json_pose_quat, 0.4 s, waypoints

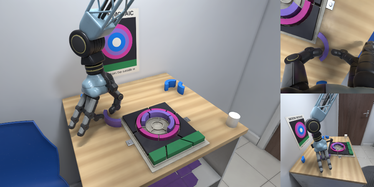R 680 184 42, -15 -8 -98, -44 90 0, 24, tips 0 -26 158, 30 119 162, 0 21 160, -30 125 157. Base. Camera 161 209 470, 80 -25 -55, -30 -95 -1
{"arm": {"position": [0.680, 0.184, 0.042], "rotation": [0.084, 0.226, -0.970, 0.021], "gripper": 0.024, "thumb": [0.000, -0.026, 0.158], "index": [0.030, 0.119, 0.162], "middle": [0.000, 0.021, 0.160], "ring": [-0.030, 0.125, 0.157]}, "base": [0.000, 0.000, 0.000]}

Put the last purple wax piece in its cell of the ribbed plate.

{"arm": {"position": [0.680, 0.184, 0.031], "rotation": [0.083, 0.226, -0.970, 0.021], "gripper": 0.011, "thumb": [0.000, -0.021, 0.158], "index": [0.030, 0.125, 0.156], "middle": [0.000, 0.013, 0.160]}}
